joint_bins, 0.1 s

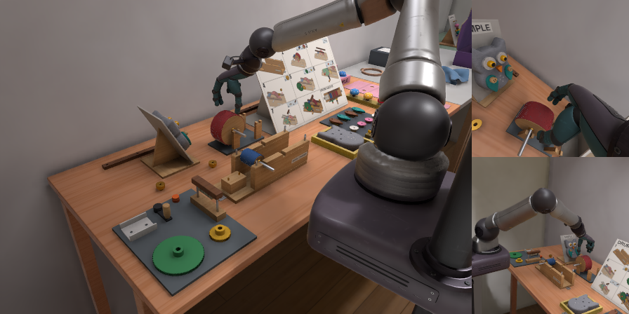R joints 67 59 68 98 92 -34 -136, 607 -168 136, 4 0 -100, 99 -10 4, 65, tips 15 7 124, 24 87 126, 6 86 125, -10 40 66, -22 39 59. Torso joints 711. Base. Camera -58 584 556, 55 -66 -52, -76 -64 0

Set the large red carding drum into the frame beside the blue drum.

128 129 128 128 129 128 127 174 128 128 128 128 128 128 128 128 128 128 128 128 128 128 128 128 128 128 128
